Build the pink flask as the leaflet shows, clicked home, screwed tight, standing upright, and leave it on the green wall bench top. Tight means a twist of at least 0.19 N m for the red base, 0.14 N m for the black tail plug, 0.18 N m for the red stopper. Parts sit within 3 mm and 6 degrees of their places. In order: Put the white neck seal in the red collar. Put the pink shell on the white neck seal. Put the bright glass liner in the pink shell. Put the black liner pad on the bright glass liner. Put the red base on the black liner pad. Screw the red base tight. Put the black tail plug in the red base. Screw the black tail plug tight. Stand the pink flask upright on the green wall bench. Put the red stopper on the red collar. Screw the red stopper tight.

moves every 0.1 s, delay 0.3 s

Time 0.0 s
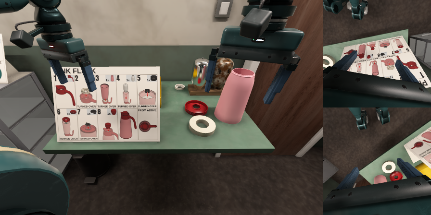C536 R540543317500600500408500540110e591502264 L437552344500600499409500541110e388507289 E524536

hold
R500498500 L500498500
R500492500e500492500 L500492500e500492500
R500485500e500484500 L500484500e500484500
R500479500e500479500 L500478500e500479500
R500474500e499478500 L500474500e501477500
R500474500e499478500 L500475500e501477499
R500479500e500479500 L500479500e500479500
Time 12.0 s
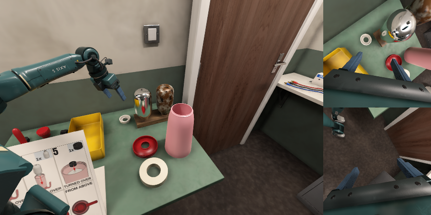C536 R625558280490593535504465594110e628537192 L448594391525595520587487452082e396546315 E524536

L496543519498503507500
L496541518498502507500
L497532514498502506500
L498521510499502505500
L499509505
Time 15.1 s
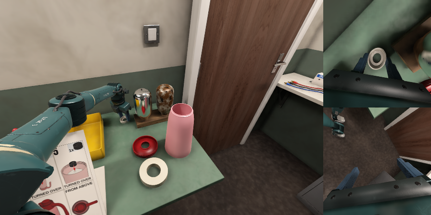C536 R625558280490593535504465594110e628537192 L446640409507599512584500446050e432565331 E524536

L481476481499507500500e459482488
L472473472500507500500
L467473467500506500500
L467474466499505500500
L466477466499504499500
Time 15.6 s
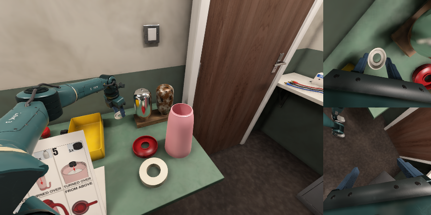C537 R625558280490593535504465594110e628537192 L440627403508599511580500440050e418557328 E524536

L464479465500504499500
L462483464500505500500
L461488463499505500500
L461494462499504500500
L460498462499504500500
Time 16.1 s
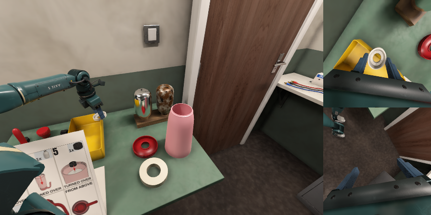C536 R625558280490593535504465594110e628537192 L421614384509599511574501433050e392549311 E524536

L460502463499504500500
L461506464499504500500
L460509464499503500500e486496463
L460511464500503500500
L461512465500504499500
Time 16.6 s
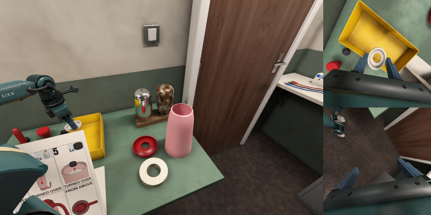C536 R625558280490593535504465594110e628537192 L398613364509599509568500427050e378545289 E524536

L461513464499504500500
L461513465499504500500
L461512464500505500500e497499473
L461510464500505500500e498502474
L462509465500506500500
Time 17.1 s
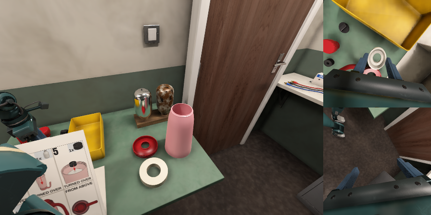C536 R625558280490593535504465594110e628537192 L376619344510599508563500422050e372541270 E524536

L470505473500506500500
L480502482500505500500
L490501491
L497500497
hold
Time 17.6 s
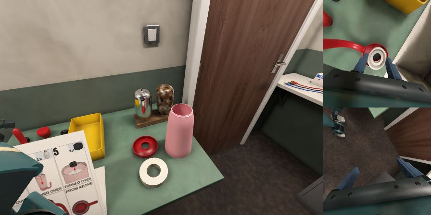C536 R625558280490593535504465594110e628537192 L357624327512599508554500416050e372541257 E524536

hold
L501502503
L501505506
L501511505
L501515502
L500515501
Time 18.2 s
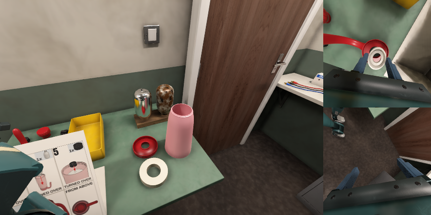C536 R625558280490593535504465594110e628537192 L356624326512599507553500415050e372541256 E524536

L500513500
L500510500
L500506500
L500503500
hold
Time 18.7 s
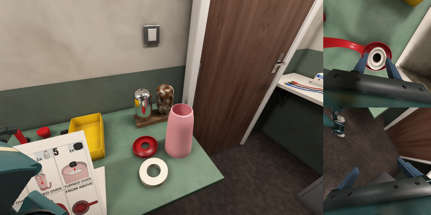C536 R625558280490593535504465594110e628537192 L356631327512599507553500415050e372543260 E524536

hold
hold
L500498500500500500522
L500494500
L500487500e500499494
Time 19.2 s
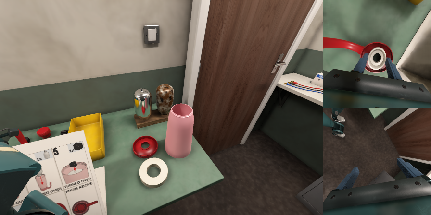C536 R625558280490593535504465594110e628537192 L356633327512599507553500415050e371543261 E524536

L500478500e500498491
L501468500499495497500e500495492
L504462501497489492538e500495496
L509463504495483488500
L514469508493478484500
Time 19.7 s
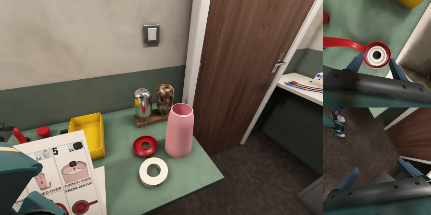C536 R625558280490593535504465594110e628537192 L356625327512599507554500416072e371542258 E524536

L518480511491475482500
L520491512489475482500
L522501513488476483500
L523507514486477483500
L524511515485478484500
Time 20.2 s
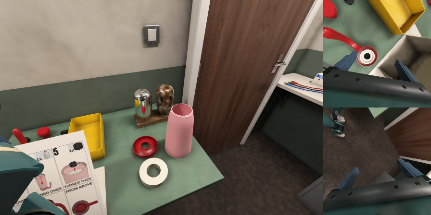C536 R625558280490593535504465594110e628537192 L363609331536593504578472444110e372541260 E524536

L527512516484479484500
L530509515482480484500
L533504515481481484500
L538499514480482485500
L543493514479483485500
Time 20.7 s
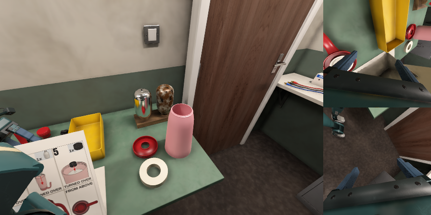C536 R625558280490593535504465594110e628537192 L377614339563577500577437493110e373544275 E524536

L547487513478485485500
L548481512477487485500
L549477511478489486500e502503503
L550474511479490488500e500502501
L549473510480492489500e501500500
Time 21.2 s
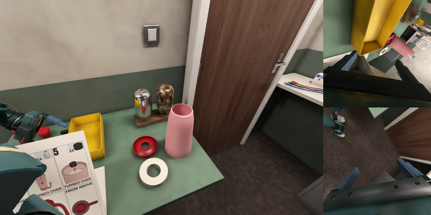C536 R625558280490593535504465594110e628537192 L400610346584555496551426544110e376546285 E524536

L549472509481493490500e501500502
L549474509482494490500
L550477508483495490500
L551481509483496491500
L552484509483497491500
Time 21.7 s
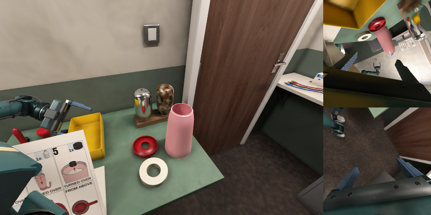C536 R625558280490593535504465594110e628537192 L428595352594533493526442578110e377546287 E524536

L553489509484498492500
L553493509485498493500
L553497509486499493500
L553501509487499493500
L553505510488499494500e523506531
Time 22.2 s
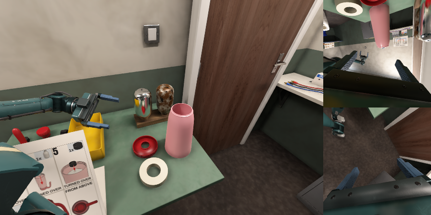C536 R625558280490593535504465594110e628537192 L457586356599514491513468594110e381547295 E524536

L552508509489500494500
L550511509490500495500
L546514508491500496500
L537512507493500497500
L527509505495500498500
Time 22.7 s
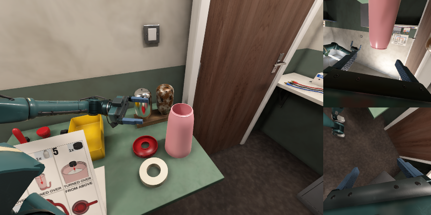C536 R625558280490593535504465594110e628537192 L487588361599500489511491599110e393551311 E524536

L514505502
hold
hold
L500500500
hold
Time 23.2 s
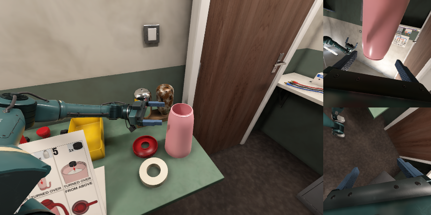C536 R625558280490593535504465594110e628537192 L502593364599494489511500599110e405558321 E524536

L504500499
L510498496
L517497493
L523496492
L525497493e510499507
L525498495
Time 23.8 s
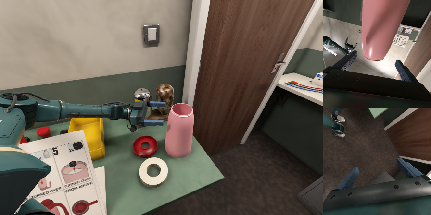C536 R625558280490593535504465594110e628537192 L504593363599495489511500599110e405558321 E524536

L524499497
L521500498
L516503499
L511508499
L508511499
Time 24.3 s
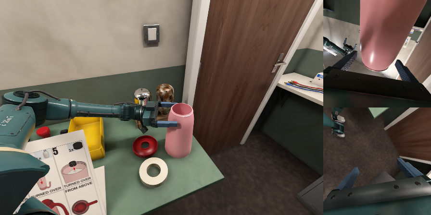C536 R625558280490593535504465594110e628537192 L516591360599495489511500599110e411558325 E524536

L506510499
L503506500
hold
hold
hold
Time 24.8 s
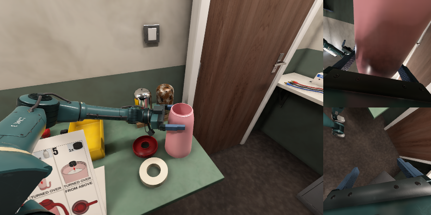C536 R625558280490593535504465594110e628537192 L524595359599495489511500599110e416562326 E524536

L500500500500500500460
L500500500500500500460
L500500500500500500460
L500500500500500500490
L500500500500500500490
L500500500500500500490
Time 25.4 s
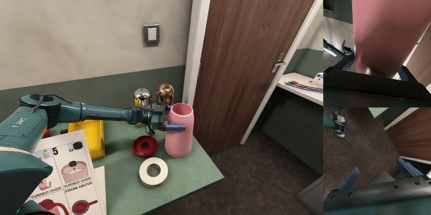C536 R625558280490593535504465594110e628537192 L524595359599495489511500599106e416562327 E524536

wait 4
L500491500
L500480500501500500500
L502467499507498499500
L505458497514497499500
L509454493519496499500
L514455490523496499500e493485498
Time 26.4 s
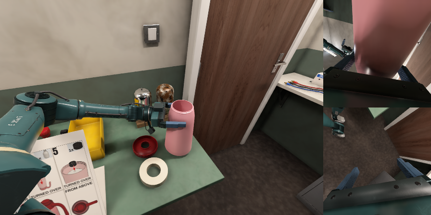C536 R625558280490593535504465594110e628537192 L524590359599495490510498599106e415560326 E524536

L518459487524495499500e498489500
L520465486524495499500
L519470487525495500500
L516474490525496501500
L509477496525496501500
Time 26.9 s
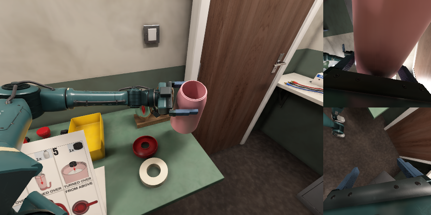C536 R625558280490593535504465594110e628537192 L532566354600496497501458591106e410553325 E524536

L502480502524496501500
L497484506519496501500
L496489507513497501500
L497495505507499501500
hold
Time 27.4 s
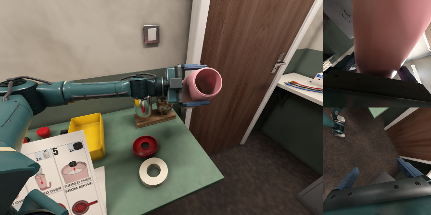C536 R625558280490593535504465594110e628537192 L537553351600497503496421562106e411550326 E524536

L500500500
hold
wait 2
L500500499501500500500
hold
hold
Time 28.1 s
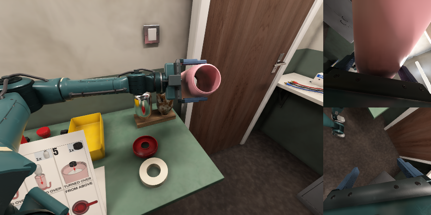C536 R625558280490593535504465594110e628537192 L536551353600498505496416555106e410549325 E524536

hold
B500501505
B500504514
B501507523
B502509531
B503511540
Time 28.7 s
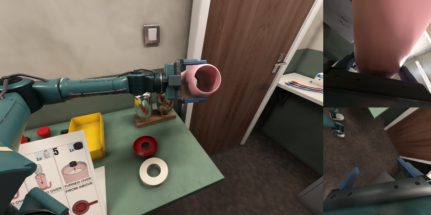C536 R625558280490593535504465594110e628537192 L536551353600498505496416554106e410549325 E524536

B503513549
B504516556
B504518562
B504519567
B504520571
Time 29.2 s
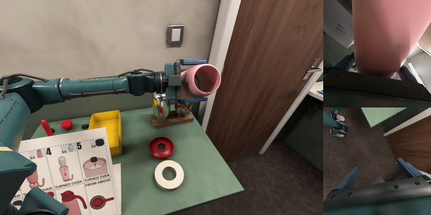C536 R625558280490593535504465594110e628537192 L536552353600498505496416554106e410549325 E524536

B504521575
B504522578
B504522579
B504522578
B504522577
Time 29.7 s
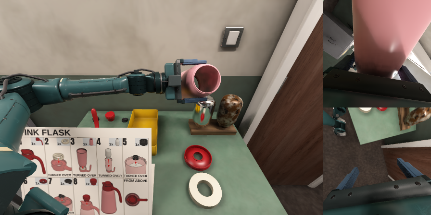C536 R625558280490593535504465594110e628537192 L536552353600498505496416554106e410549325 E524536

B504522576
B504520572
B504519568
B503518563
B503516556
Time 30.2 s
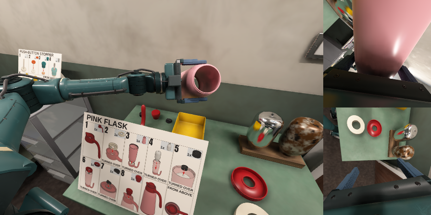C536 R625558280490593535504465594110e628537196 L536552353600498505496416554106e406549323 E524536

B503513548
B503511542
B502509533
B502507524
B501504515
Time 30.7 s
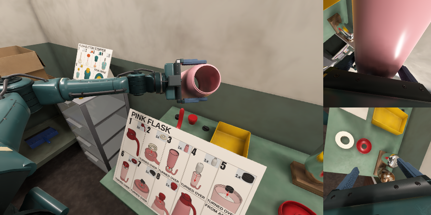C537 R626558280490593535504465594110e629537194 L536551353600498505496416554106e408549324 E524536

hold
hold
hold
hold
hold
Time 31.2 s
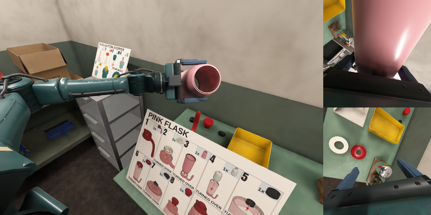C537 R625558280490593535504465594110e628537192 L536552353600498505496416554106e410549325 E524536

L497496504506499500500
L493492510512498501500
L486489518518497502500
L480487525523496503500
L476488530525496503500
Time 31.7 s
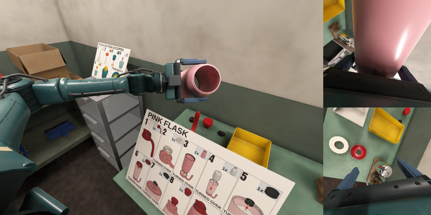C536 R625558280490593535504465594110e628537192 L536551353600498505496415553106e410549325 E524536

L472489534525496503500
L470491536525496504500
L469494536525496505500
L470500535524496505500
L471508533524497505500
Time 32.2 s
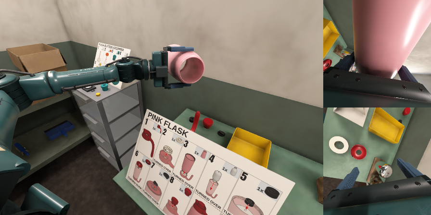C536 R625558280490593535504465594110e628537192 L524545368599499512498401511106e405545322 E524536

L474517531525497505500
L477523528525496506500
L479529525525496506500
L480534523525496507500e503514501
L483540521524497507500
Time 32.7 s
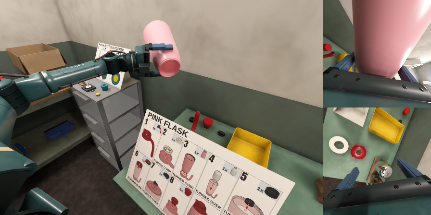C536 R625558280490593535504465594110e628537192 L508547387598501518507407463106e404549321 E524536

L484544519524497507500
L486547517523497508500
L488549515522497508500
L490551513522497508500
L491552512521497508500
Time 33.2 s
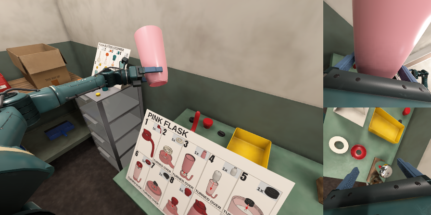C536 R625558280490593535504465594110e628537192 L498567399597502525521436426106e406559321 E524536

L492552511519497508500
L493551509518498507500
L495542506515499506500
L496533505511498505500
L497527504509498504500
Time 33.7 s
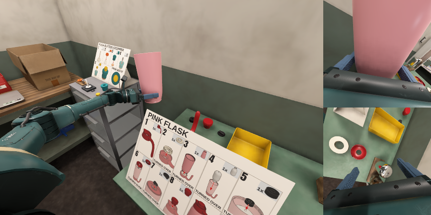C536 R625558280490593535504465594110e628537192 L492596407595505532532474409106e414573321 E524536

L498525503508499504500
L499514502505500502500
L500504501
hold
hold
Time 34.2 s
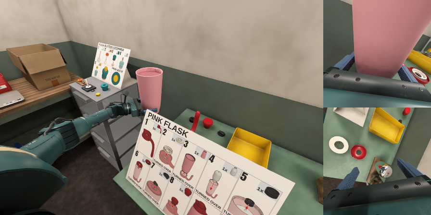C536 R625558280490593535504465594110e628537192 L490615410593506536536498407106e425583322 E524536

hold
hold
L500499500
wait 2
L507499492500503500500
L514500483500506500500e492498499
L521500474500509500500
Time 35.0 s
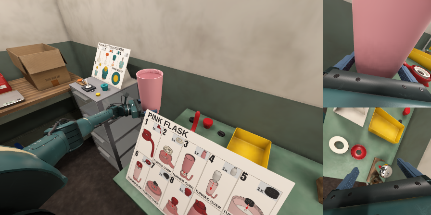C536 R625558280490593535504465594110e628537192 L490616410593506535535500407106e427583322 E524536

L526499468500512500500
L529500465500514500500
L529501464500514500500
L529501464500514500500
L528500464500514500500
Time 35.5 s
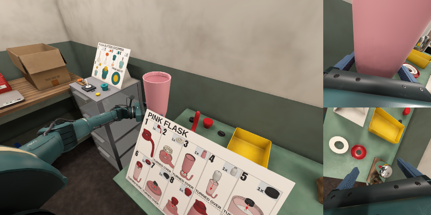C536 R625558280490593535504465594110e628537192 L500615397598506520520500402106e423582321 E524536

L528500464500514500500
L527501465500513500500
L527501465500513500500
L527501465500512500500
L524502470500507500500e504502501
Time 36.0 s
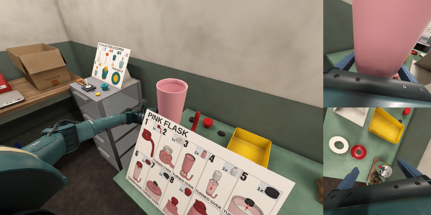C536 R625558280490593535504465594110e628537192 L514616379600506496496500400106e424584321 E524536

L520504476e500503498
L511508487e502505497
L504512495e505506498
L500511499
L500507500
